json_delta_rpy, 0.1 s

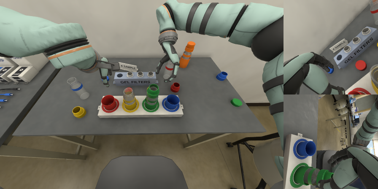R 461 -84 177, -29 41 -87, -82 -58 0, 43, tips 13 12 104, 18 67 105, 4 68 105. L 447 135 174, -1 0 -100, -100 -10 1, 50, tips 13 -8 105, 18 -71 106, 4 -71 105. Base. Head 0 43. Camera 174 0 442, 59 0 -81, 0 -100 0

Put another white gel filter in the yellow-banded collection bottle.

{"right": {"position": {"x": 6.7, "y": 1.9, "z": 0.4}, "rotation": {"roll": -4.4, "pitch": -4.0, "yaw": 5.6}, "grip": 0.55}, "left": {"position": {"x": 3.3, "y": 17.5, "z": 0.0}, "rotation": {"roll": -0.2, "pitch": 0.0, "yaw": 2.2}, "grip": 0.62}}
